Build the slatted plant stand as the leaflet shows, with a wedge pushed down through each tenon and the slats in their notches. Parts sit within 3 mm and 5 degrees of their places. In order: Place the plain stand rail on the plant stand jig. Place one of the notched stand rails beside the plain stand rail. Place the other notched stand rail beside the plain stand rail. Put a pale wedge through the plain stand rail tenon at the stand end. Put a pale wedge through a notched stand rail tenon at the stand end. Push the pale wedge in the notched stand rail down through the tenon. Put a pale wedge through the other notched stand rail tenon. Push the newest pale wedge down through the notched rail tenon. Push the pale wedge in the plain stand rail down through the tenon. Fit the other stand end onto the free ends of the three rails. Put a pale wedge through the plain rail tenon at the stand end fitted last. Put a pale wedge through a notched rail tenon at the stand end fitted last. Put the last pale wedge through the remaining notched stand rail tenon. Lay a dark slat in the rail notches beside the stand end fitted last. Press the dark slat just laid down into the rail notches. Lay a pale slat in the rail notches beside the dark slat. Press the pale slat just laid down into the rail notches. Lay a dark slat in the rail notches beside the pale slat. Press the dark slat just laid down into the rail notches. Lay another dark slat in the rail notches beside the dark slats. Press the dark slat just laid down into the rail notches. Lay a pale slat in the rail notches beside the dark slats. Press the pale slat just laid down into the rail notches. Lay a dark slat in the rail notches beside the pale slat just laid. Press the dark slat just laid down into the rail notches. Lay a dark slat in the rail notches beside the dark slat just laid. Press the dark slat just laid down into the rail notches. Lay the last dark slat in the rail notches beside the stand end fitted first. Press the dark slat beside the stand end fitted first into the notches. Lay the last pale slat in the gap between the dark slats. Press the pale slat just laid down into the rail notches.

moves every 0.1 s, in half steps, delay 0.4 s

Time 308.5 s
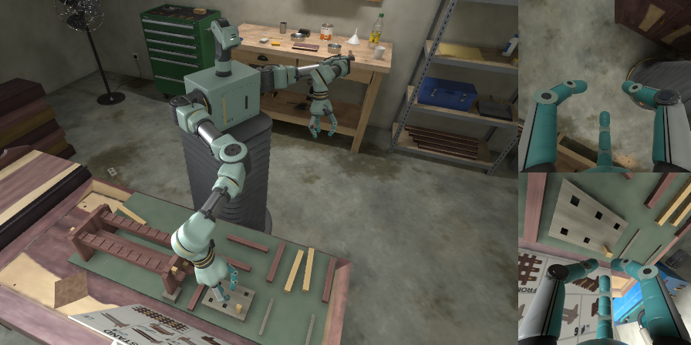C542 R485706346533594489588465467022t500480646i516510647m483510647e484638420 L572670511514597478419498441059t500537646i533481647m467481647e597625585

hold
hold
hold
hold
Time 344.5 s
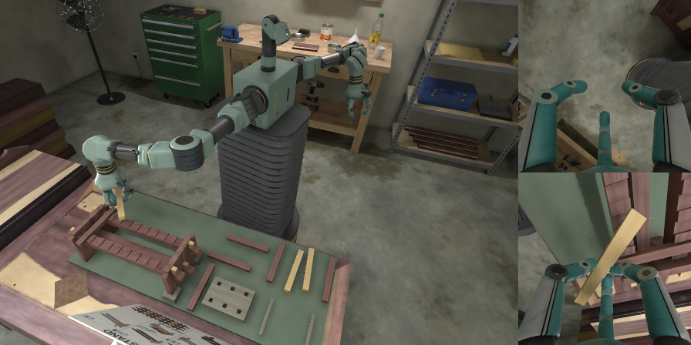C542 R375691422492600500405492469017t500479647i510510644m490510644e449629418 L620670554519597482437498422059t500537646i533481647m467481647e626625631

R487508445497558508500
R489522459498544505500
R489530479497528503500
R492528491
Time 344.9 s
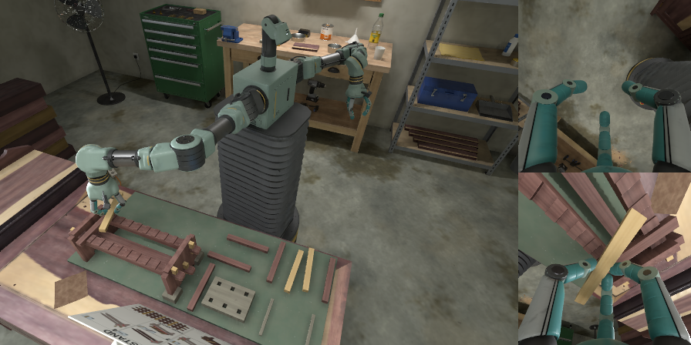C542 R373690410487599503401487510017t500479647i511510643m491510644e449628418 L620670554519597482437498422059t500537646i533481647m467481647e626625631

R496516500
R497506503
hold
hold
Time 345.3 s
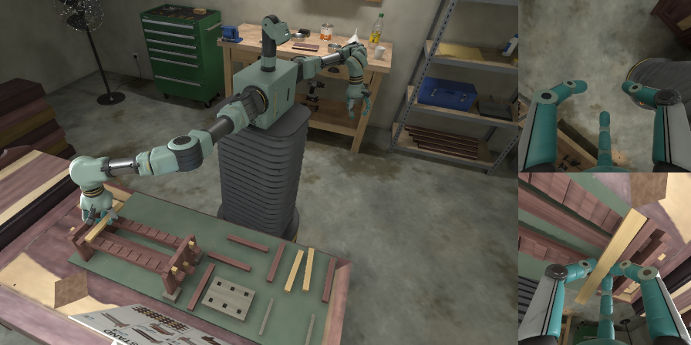C542 R371694403485599505407484534017t500479647i511510643m491510644e447630419 L620670554519597482437498422059t500537646i533481647m467481647e626625631

hold
hold
hold
hold
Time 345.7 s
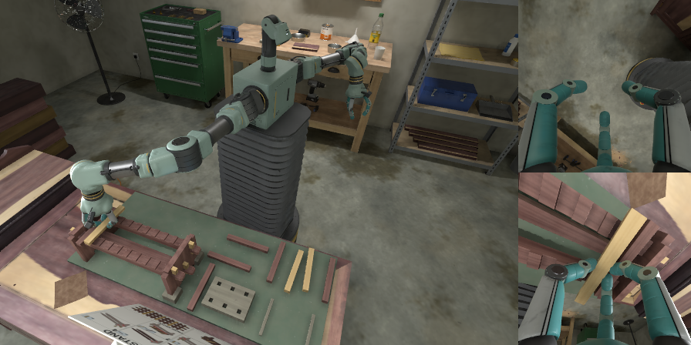C542 R371696403485599505408484535017t500479647i511510643m491510644e447631419 L620670554519597482437498422059t500537646i533481647m467481647e626625631

R500498504
hold
Rt500511495i499494498m502492497
R499496503
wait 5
